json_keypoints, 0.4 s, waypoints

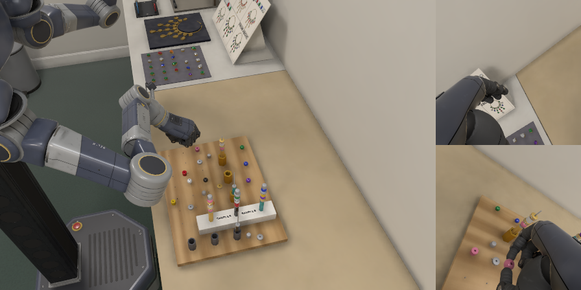R 459 -21 110, 4 2 -100, 98 -21 3, 4, tips 18 33 106, 19 59 108, 6 44 69, -10 40 61, -21 39 56. L 505 339 416, 0 0 -100, -100 0 0, 96, tips 15 12 123, 21 -106 124, 4 -106 125, -13 -107 122, -28 -104 102. Base. Camera 390 -814 974, 15 65 -74, 97 -23 -1
{"right": {"points": [454.4, -23.6, 229.7, 447.7, -18.3, 109.5, 470.8, -23.2, 110.3], "thumb": [17.8, 32.7, 106.2], "index": [18.6, 59.0, 108.1], "middle": [6.4, 43.6, 69.3], "ring": [-9.7, 40.1, 61.5], "little": [-20.9, 39.3, 55.7]}, "left": {"points": [504.8, 339.4, 536.4, 446.6, 339.3, 416.5, 562.6, 339.3, 416.3], "thumb": [15.1, 12.0, 123.1], "index": [21.1, -105.7, 124.2], "middle": [4.0, -106.2, 125.3], "ring": [-12.5, -106.9, 121.5], "little": [-28.1, -104.4, 102.2]}, "base": [0.0, 0.0, 0.000]}

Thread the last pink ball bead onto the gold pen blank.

{"right": {"points": [537.0, -55.8, 283.4, 531.6, -50.9, 163.2, 551.5, -55.2, 163.8], "thumb": [18.2, 35.4, 105.0], "index": [18.7, 54.6, 105.6], "middle": [6.5, 43.6, 64.6], "ring": [-9.7, 41.1, 57.9], "little": [-21.3, 40.6, 52.3]}, "left": {"points": [505.2, 339.0, 536.6, 446.9, 339.0, 416.8, 562.9, 339.1, 416.5]}, "base": [0.1, 0.1, 0.000]}
